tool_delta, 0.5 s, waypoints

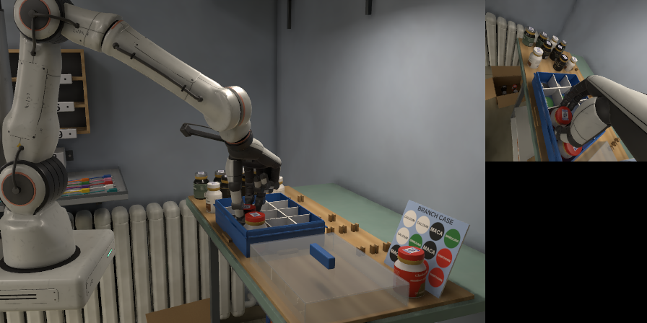R 6 349 1089, 0 100 0, 45 0 90, 51, tips 21 31 176, 34 102 178, 9 103 178, -14 57 91, -30 56 82. Base. Camera 446, 0 21 98, 100 1 0

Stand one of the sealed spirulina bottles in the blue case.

R501501487500500500499t500501500i500500499m500498500r500501503l501500503 B500500500
